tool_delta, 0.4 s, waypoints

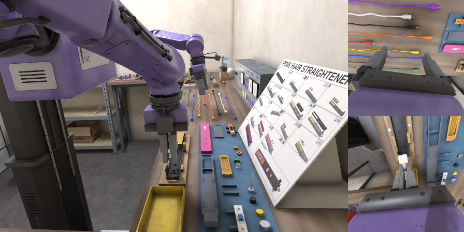R -27 259 475, 0 100 -1, 99 0 -10, 8. L 125 227 1040, 15 99 -3, -24 0 -97, 94. Base. Camera 348, -2 32 95, 100 7 0

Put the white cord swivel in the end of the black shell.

R500499546499500500492 L500500500500500501500 B500500500
